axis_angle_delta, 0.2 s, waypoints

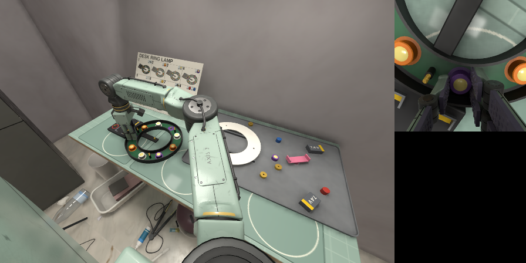R 535 551 27, 0 0 -100, -87 -48 0, 24. Base. Head 28 43. Camera 228 39 521, 64 35 -68, 47 -88 0

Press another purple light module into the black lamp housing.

position: 0.0 -0.1 0.2; rotation: -0.83 -0.34 -0.44 0.2; gripper: 1.4
base: 0.0 0.0 0.0
